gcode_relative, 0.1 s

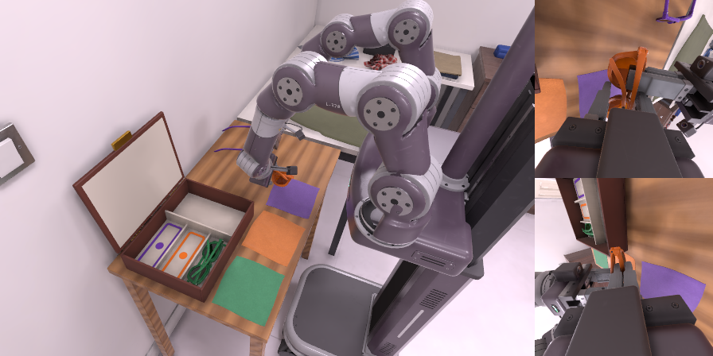R 423 -43 112, 1 75 -66, 12 -65 -75, 6. L 391 -33 104, 0 -65 -76, 0 -76 65, 45. Base. Camera 160 667 813, 23 -67 -70, -93 -37 5

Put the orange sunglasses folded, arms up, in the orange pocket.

T1 G91 G1 X0.0 Y0.0 Z0.0 A0.0 B0.0 C0.0 S4.1
T2 G91 G1 X0.0 Y0.0 Z0.0 A0.0 B0.0 C0.0 S42.1
